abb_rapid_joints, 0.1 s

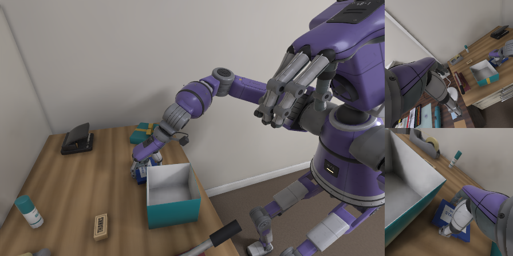R joints 140 40 -113 83 73 -50 51, 685 -201 14, 1 0 -100, 100 2 1, 45, tips 15 6 125, 15 87 126, 6 44 71, -10 40 63. L joints 163 29 -72 90 90 -108 61, 492 80 368, 0 0 -100, -100 0 0, 96, tips 15 12 123, 21 -106 124, 4 -106 125, -13 -107 122. Torso joints 273. Camera 730 244 465, -35 -78 -52, -93 36 8
T_ROB_R: MoveAbsJ [139.6,40.4,-113.0,83.0,73.3,-50.4,51.4], vmax, fine, tool0;
T_ROB_R: g_MoveTo 44.6;
T_ROB_R: Set_thumb [15.2,5.8,124.6];
T_ROB_R: Set_index [15.0,87.2,125.7];
T_ROB_R: Set_middle [6.2,43.6,71.0];
T_ROB_R: Set_ring [-10.0,40.1,63.3];
T_ROB_L: MoveAbsJ [163.0,29.0,-71.8,89.7,90.0,-108.3,60.8], vmax, fine, tool0;
T_ROB_L: g_MoveTo 96.0;
T_ROB_L: Set_thumb [15.0,12.0,123.1];
T_ROB_L: Set_index [21.1,-105.6,124.2];
T_ROB_L: Set_middle [4.0,-106.2,125.3];
T_ROB_L: Set_ring [-12.5,-106.9,121.5];
Set_torso [272.6];

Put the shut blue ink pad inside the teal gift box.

T_ROB_R: g_MoveTo 29.6;
T_ROB_R: Set_thumb [16.3,26.6,123.4];
T_ROB_R: Set_index [16.1,67.3,124.4];
T_ROB_R: Set_middle [6.3,43.6,68.6];
T_ROB_R: Set_ring [-10.0,40.2,60.9];
